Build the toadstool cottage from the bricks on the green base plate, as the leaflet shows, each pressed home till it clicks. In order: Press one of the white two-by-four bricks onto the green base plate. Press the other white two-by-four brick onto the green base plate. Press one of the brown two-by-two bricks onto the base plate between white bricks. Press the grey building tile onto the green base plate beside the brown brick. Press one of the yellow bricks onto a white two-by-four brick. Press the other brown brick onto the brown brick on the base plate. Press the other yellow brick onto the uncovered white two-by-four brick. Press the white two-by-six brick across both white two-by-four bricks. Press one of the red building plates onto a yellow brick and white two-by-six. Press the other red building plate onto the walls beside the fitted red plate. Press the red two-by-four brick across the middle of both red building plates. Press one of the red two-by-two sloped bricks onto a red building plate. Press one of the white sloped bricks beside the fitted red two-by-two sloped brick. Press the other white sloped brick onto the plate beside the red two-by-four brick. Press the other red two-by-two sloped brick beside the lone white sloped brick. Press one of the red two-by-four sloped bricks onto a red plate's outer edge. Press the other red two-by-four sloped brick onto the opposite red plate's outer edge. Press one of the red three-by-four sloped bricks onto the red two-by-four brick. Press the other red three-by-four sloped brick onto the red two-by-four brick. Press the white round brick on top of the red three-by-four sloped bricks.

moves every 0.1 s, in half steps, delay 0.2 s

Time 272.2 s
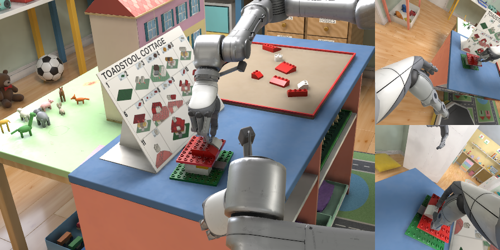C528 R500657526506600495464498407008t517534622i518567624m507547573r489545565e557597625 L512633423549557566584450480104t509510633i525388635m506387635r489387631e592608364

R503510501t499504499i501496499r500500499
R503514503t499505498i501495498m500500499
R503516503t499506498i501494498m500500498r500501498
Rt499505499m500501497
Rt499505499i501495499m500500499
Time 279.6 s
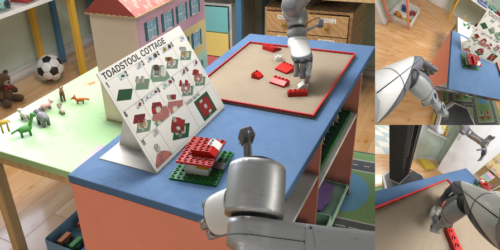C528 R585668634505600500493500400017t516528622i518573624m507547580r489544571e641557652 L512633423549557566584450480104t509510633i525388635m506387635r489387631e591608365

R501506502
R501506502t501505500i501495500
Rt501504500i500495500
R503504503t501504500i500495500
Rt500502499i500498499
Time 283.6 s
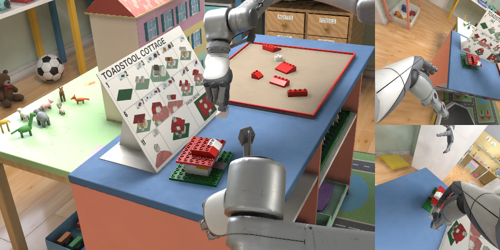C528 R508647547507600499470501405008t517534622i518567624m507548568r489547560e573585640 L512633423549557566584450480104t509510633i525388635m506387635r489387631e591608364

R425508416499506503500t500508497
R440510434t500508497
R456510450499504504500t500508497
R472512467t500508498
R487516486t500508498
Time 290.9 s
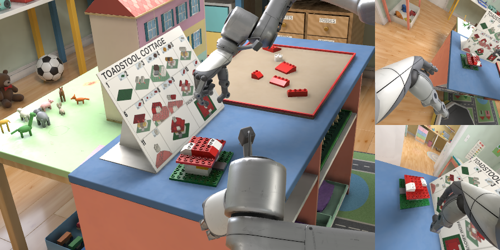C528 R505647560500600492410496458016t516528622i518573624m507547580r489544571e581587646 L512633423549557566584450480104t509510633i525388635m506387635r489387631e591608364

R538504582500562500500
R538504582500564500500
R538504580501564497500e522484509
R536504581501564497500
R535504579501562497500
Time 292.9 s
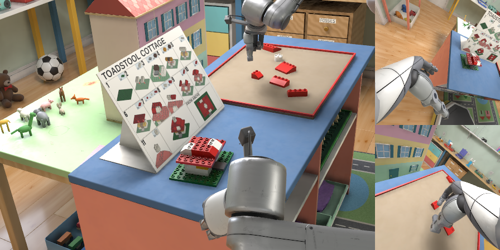C528 R540648645494600502525500597016t516528622i518573624m507547580r489544571e614572656 L512633423549557566584450480104t509510633i525388635m506387635r489387631e591608364

R527546569499548498500
R518550547500536500500
R511548526500526500500
R506536511500514500500e474518498
R503524503e480510498
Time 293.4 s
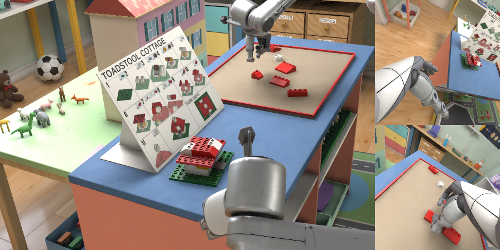C528 R547658663496600503563501578016t516528622i518573624m507547580r489544571e614574657 L512633423549557566584450480104t509510633i525388635m506387635r489387631e591608364

R501512502
R503508501
hold
hold
hold
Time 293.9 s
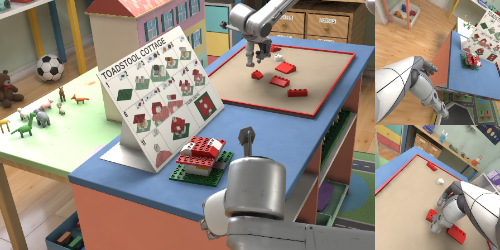C528 R547662663496600503566500575016t516528622i518573624m507547580r489544571e612576657 L512633423549557566584450480104t509510633i525388635m506387635r489387631e591608364

R501518502
R503532501
R503534501
R503524501502500499500
R503516501
R501510504500500500500t500502500i500498500
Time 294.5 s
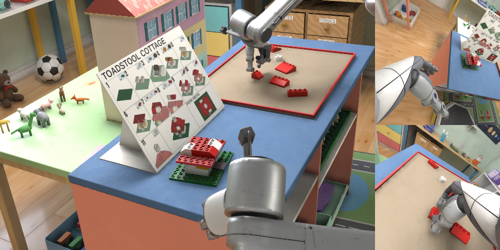C528 R547667663496600503566500575016t516528622i518573624m507547580r489544571e611578657 L512633423549557566584450480104t509510633i525388635m506387635r489387631e591608365

R501506504t501505500i500495500
Rt501505500
R503506501t501505500i501495500
Rt501505500i501495500
Rt501505500i501495500
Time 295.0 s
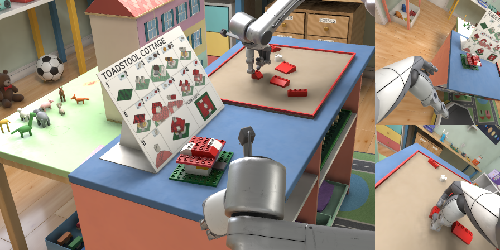C528 R547669663496600504566500575009t517533622i518569624m507547580r489544571e610579657 L512633423549557566584450480104t509510633i525388635m506387635r489387631e591608365

Rt500503499i500498499
Rt501505498i501495497m500500497r500500498
Rr500500497
Rt501507498i501494498m500500496r500500497
R501496502t501508498i501493498m500500497r500500497
R501486502i501492497m500500497r500500497
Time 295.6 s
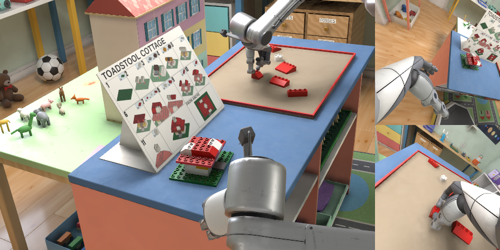C528 R547669663496600504566500575007t517534623i519568624m507547577r489544569e610579657 L512633423549557566584450480104t509510633i525388635m506387635r489387631e591608365

R503472501t501509497m500500497r500500497
R502462499500498500500
R499446490500492500500t501509497i501491496m500500497r500501497
R491436473500484500500t501508498i501492497m500500497
R481436449500466500500t501505498i501495498m500500497r500501498
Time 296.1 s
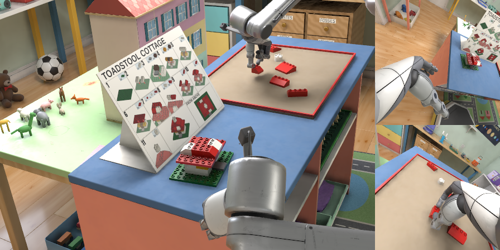C528 R547662663496600504565500576007t517534623i518568624m507547573r489544565e612577657 L512633423549557566584450480104t509510633i525388635m506387635r489387631e591608365

R471446425500448500500t501506498i501494498m500501498r500501498
R468462412500438500500t501507497i501493497r500501499
R467478410498436501500m500501499r500501499
R468492412497436499500t501508497i502491496
R467498416498436501500t501508497m500500499r500501499
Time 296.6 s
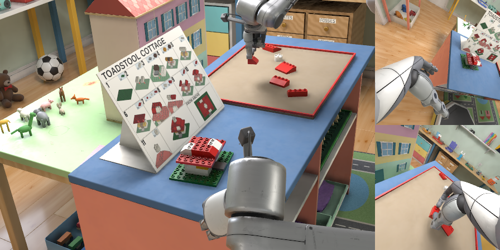C528 R540648645495600503531499595008t517534622i518568624m507548569r489546562e613572656 L512633423549557566584450480104t509510633i525388635m506387635r489387631e591608365

R468502418498438501500t501508497m500500499
R469502422498438501500t501508497e471514495
R470504424498438501500e471512495
R469502426498436501500
R471504425498436501500
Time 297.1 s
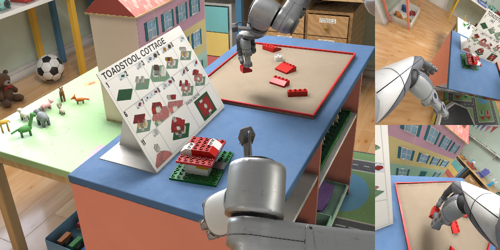C528 R532647623495600499475499597008t517534622i519568624m507548568r489547561e609575656 L512633423549557566584450480104t509510633i525388635m506387635r489387631e591608365

R471504425498436501500
R469504428498438501500
R468502431498438501500
R468502431498436501500
R468502431496436501500
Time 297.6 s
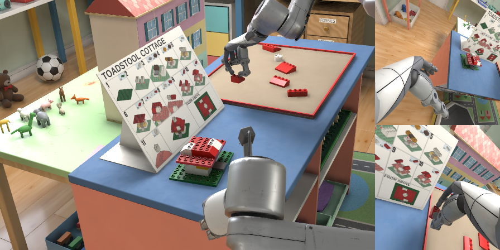C528 R524647603497600497426500568008t517534622i519568624m507548568r489547561e604578655 L512633423549557566584450480104t509510633i525388635m506387635r489387631e591608365

R467504429496436501500
R467504429498438501500e460516488
R467502429498438501500e458516487
R466502429498436501500e454514484
R463502428496436501500
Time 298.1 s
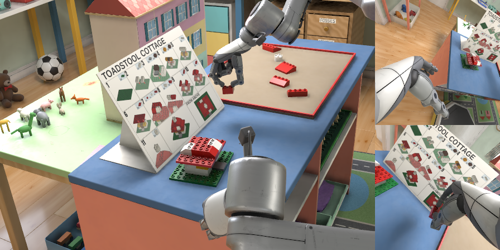C528 R515647584499600496402500517008t517534622i519568624m507548568r489547561e598582653 L512633423549557566584450480104t509510633i525388635m506387635r489387631e591608364

R462502426496436501500
R462502426498438501500
R462502424498438501500
R460502420498438501500
R460502419498438501500
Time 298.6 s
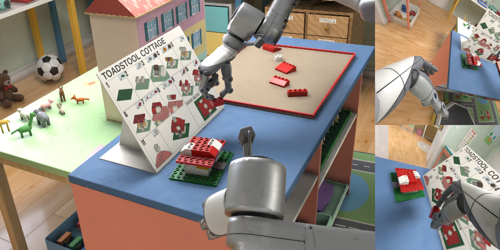C528 R506647565502600496408500461008t517534622i519568624m507548568r489547561e586585648 L512633423549557566584450480104t509510633i525388635m506387635r489387631e591608364

R457502415500436500500
R454502414500438500500
R457502417498444501500
R465504427498454501500
R473506444500464500500e438516428
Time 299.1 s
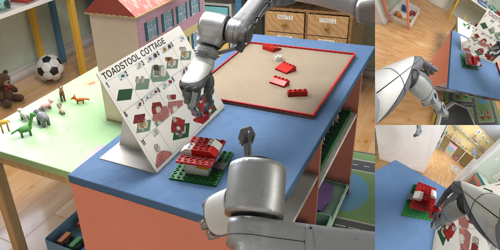C528 R494647542505600498443501418008t517534622i519568624m507548568r489547561e566587634 L512633423549557566584450480104t509510633i525388635m506387635r489387631e591608364

R480510458501474502500e452510440
R490512476499486503500e470512462
R497514492
R501512502
R503510503500500500500
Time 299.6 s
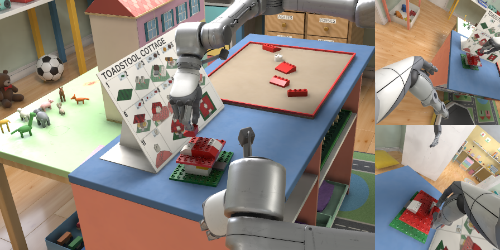C528 R488649530505600498465500406008t517534622i519568624m507548568r489547561e554590621 L512633423549557566584450480104t509510633i525388635m506387635r489387631e591608364

hold
hold
hold
hold
R500502506494504500500
R500502506489508499500
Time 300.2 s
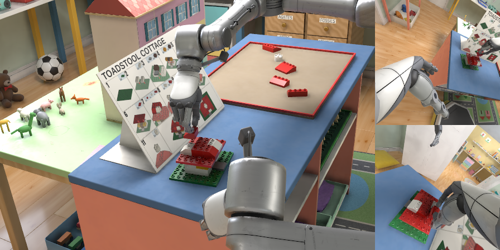C528 R488651530505600498465500406008t517534622i519568624m507548568r489547561e553591620 L512633423549557566584450480104t509510633i525388635m506387635r489387631e592608364

R500506506492506501500
R501510504
R503516501
R503520501
R503518501
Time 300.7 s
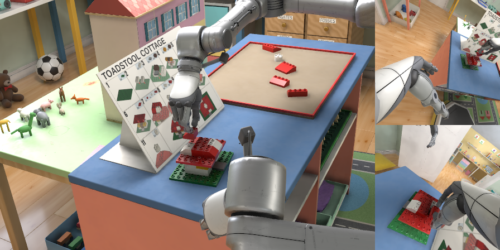C528 R488652531505600493461496408008t517534622i519568624m507548568r489547561e555593622 L512633423549557566584450480104t509510633i525388635m506387635r489387631e592608364

R503514501
R504510499
R505508496
R503506497
hold
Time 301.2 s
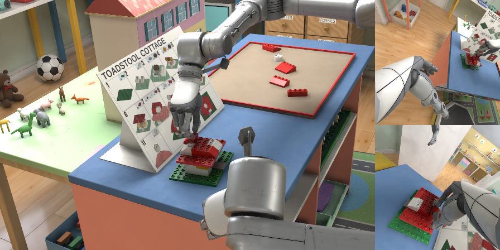C528 R488656530505600493461496408008t517534622i519568624m507548568r489547561e554595622 L512633423549557566584450480104t509510633i525388635m506387635r489387631e592608364

R503504501
hold
hold
R503500503
hold
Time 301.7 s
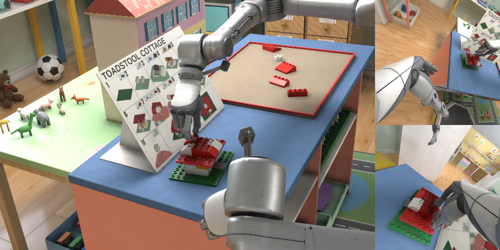C528 R489657530505600493461496408008t517534622i519568624m507548568r489547561e554595622 L512633423549557566584450480104t509510633i525388635m506387635r489387631e592608364

R503502501
hold
R504504501
R504504501
R503506503
R501508504t502507499
R501510504t502506499i501493497
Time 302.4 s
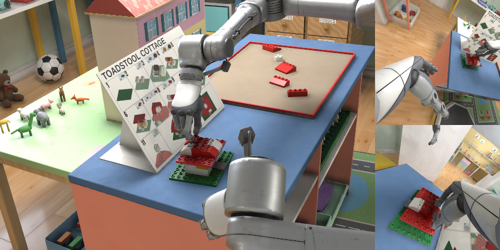C528 R489657530505600493461496408008t517534622i519568624m507548568r489547561e554595622 L512633423549557566584450480104t509510633i525388635m506387635r489387631e592608364

R503512501t501505499m500500501r500499501
R503516501t502506498
R503518501t502507498i501493497
Rt502508498i501492497r500501499
R503514503t502509498m500500499
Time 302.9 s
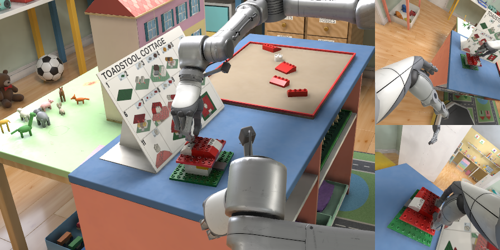C528 R489658530504600493461495408008t517533622i519567623m507548569r489546561e554596622 L512633423549557566584450480104t509510633i525388635m506387635r489387631e591608364

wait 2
R503508503t501505500i500496499
R503504503t500499500i500499500m500500501
R503502503i500501500
R503500503
Rt500498500i500502500
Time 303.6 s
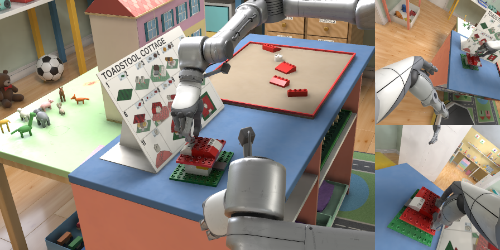C528 R489658530505600493462496408009t517533622i518567623m507548568r489547560e554596622 L512633423549557566584450480104t509510633i525388635m506387635r489387631e591608364

R503498501i500502500
R503498501t499495500i499505500m500499503r500499503
R503496501t499496500m500499506r500497506
R501492504m500499508r500497507
R501486502t500502500i500498500m499500508r500498508
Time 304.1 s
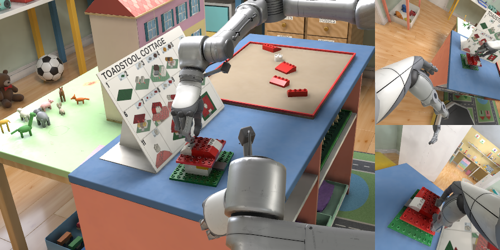C528 R489658530505600493461496408014t516529622i518571623m507548571r489546562e554596622 L512633423549557566584450480104t509510633i525388635m506387635r489387631e592608364

R499490503506500506500t501505500i501496500
R498498501512500511500i501496500
R496502501511500507500t501505500i501496500m500500501e485488482
R495502504t501505500i500496500
R497504505t500502500i499499500
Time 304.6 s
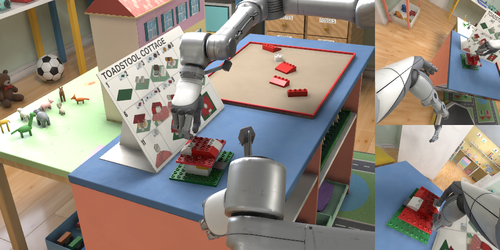C528 R488656530500600499462499408010t517532622i519569623m506547580r489543571e554594621 L512633423549557566584450480104t509510633i525388635m506387635r489387631e592608364

R501508502t501508498i501492497m500500498r500500498
R503512501t500501500i500498500m500500501r500501500
R501516502t500505499i500496499m500500499r500500499
R501516502t499497501i499502502m500500501r500500501
R503518503
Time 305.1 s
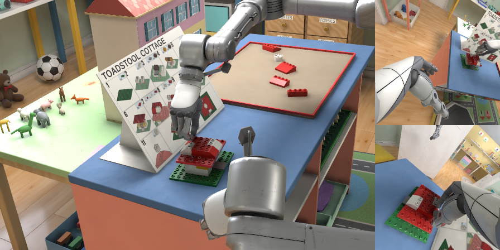C528 R487657530500600500462500408000t518539621i519564623m507547579r489544571e553594621 L512633423549557566584450480104t509510633i525388635m506387635r489387631e591608364

R504522505
R504528505i499503503
Rt499496502i499504503
hold
Rt500500501i500501502m500501500r500500499
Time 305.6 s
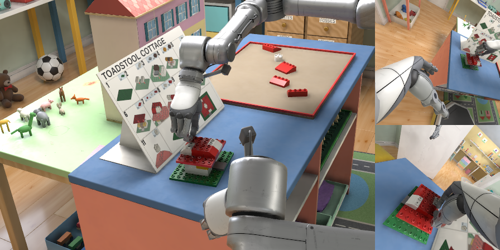C528 R487658530500600499462499408000t518538621i519562621m507546579r489543571e553595620 L512633423549557566584450480104t509510633i525388635m506387635r489387631e591608364

Rt500504500i500497500m500500497r500500497
R504524505t500505500i500496500
R506508504t500502501i500499501r500500499
R506490504t499496502i499506503m500500502r500500502
R503476503t498491502i498509503r500500503
R503466503i499508502
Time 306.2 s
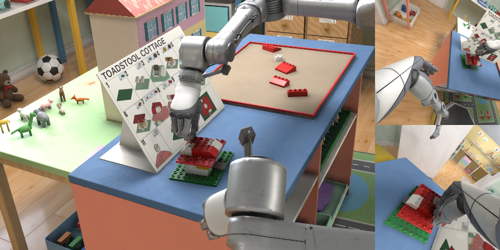C528 R487658530501600500462500408000t518542620i520559621m507546576r489543569e553595620 L512633423549557566584450480104t509510633i525388635m506387635r489387631e591608365

R505470503i499504501m500501502
R503478503
R501488502
hold
hold
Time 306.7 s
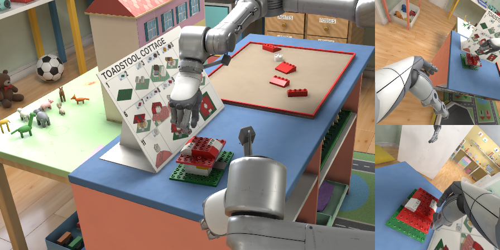C528 R487651530500600500462500408009t517533622i518569624m507547580r489543571e554591621 L512633423549557566584450480104t509510633i525388635m506387635r489387631e591608364

hold
Rt500499502i500502502
Rt498492507i498511508
Rt495477512i497526512
Rt493465510i498532509
Rt495468503i501526502
Ri501516498
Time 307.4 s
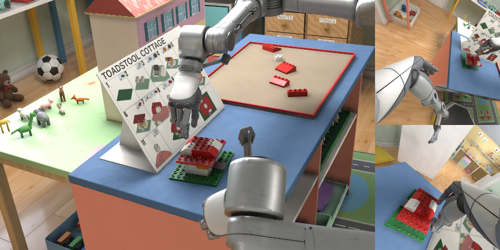C528 R487651530500600500462500408035t513518633i515590635m507547580r489543571e554591621 L512633423549557566584450480104t509510633i525388635m506387635r489387631e591608364

Rt499491498i501507498
hold
hold
R515492514500494500500
R529484528500488500500t501503500i500499500
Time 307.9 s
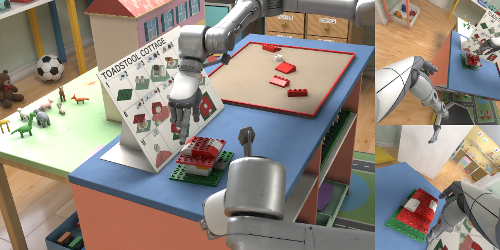C528 R487651530501600500462500408073t509490633i516610635m507547580r489543571e554591621 L512633423549557566584450480104t509510633i525388635m506387635r489387631e591608364

R546484548501480502500t501507501i500495501e525482530
R562490566500470500500t502509500i500493500
R581494583500460500500t502510500i500493499
R593496595499450498500t501504500
R600500601499444498500t501504500i500500499
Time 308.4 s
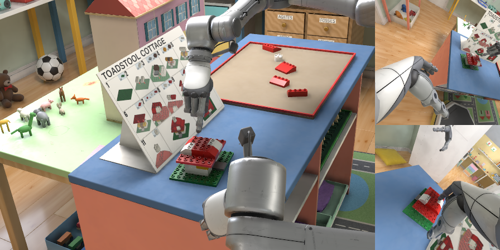C528 R498648541499600500478500402060t510499634i516602637m507547580r489543571e560588629 L512633423549557566584450480104t509510633i525388635m506387635r489387631e591608364

R600500603499440498500i500499500
R600502603501436497500t500505500i500495500m500500499r500500499e550488536
R600502603501434497500t500501500i500498500m500499500r499500500
R600502601501434497500r499500500
R602504603501434496500m500500501r500500501
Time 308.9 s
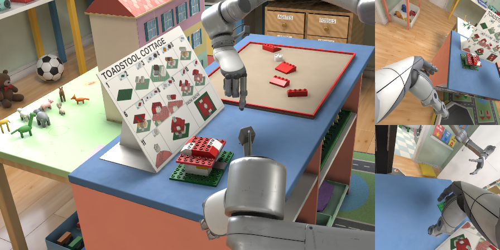C528 R523648567498600500529500404050t511506634i517596635m507547580r489543571e579586644 L512633423549557566584450480104t509510633i525388635m506387635r489387631e591608364

R600502603503434495500r501500500
R600502603503434497500
R600502603501436497500
R600506603501438497500
R600512603501440497500
